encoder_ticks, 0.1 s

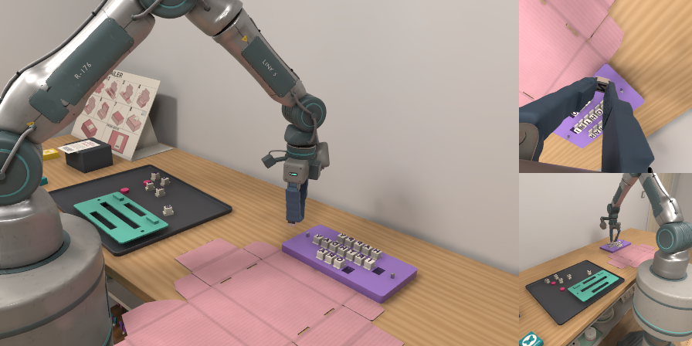R joints 14 40 97 0 44 41, 592 -136 862, -1 0 -100, 82 58 -1, 16. Torso joints 145. Base. Camera -66 -869 1371, 55 74 -38, 81 -59 2
2204,2502,3147,2049,2547,2513,16,145,0,0,2048

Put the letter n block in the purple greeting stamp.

2261,2541,3073,2044,2578,2592,0,145,0,0,2048
